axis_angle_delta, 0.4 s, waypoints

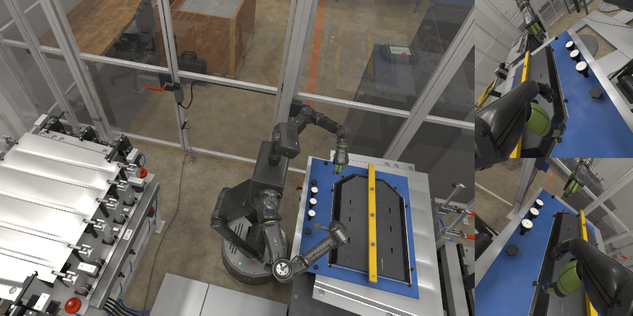R 381 -218 327, 0 -2 -100, 17 99 -2, 54, tips 15 12 124, 24 81 126, 6 81 125, -10 40 66, -21 39 59. L 376 223 328, 0 1 -100, -21 98 1, 54, tips 15 -13 124, 24 -81 125, 6 -82 126, -10 -40 66, -21 -39 59. Base. Camera 58 -1062 1865, -13 61 -78, 97 25 3

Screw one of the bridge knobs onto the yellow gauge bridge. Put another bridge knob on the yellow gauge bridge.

right position: -8.5 4.6 -2.6; rotation: 0.02 0.02 1.00 31.5; gripper: 5.4; thumb: 0.0 0.0 0.0; index: 0.0 0.0 0.0; middle: 0.0 0.0 0.0; ring: 0.0 0.0 0.0; little: 0.0 0.0 0.0
left position: -8.4 -4.9 -2.7; rotation: -0.01 0.02 -1.00 31.5; gripper: 5.4; thumb: 0.0 0.1 0.0; index: 0.0 -0.1 0.0; middle: 0.0 0.1 0.0; little: 0.0 0.0 0.0
base: 0.0 0.0 0.0
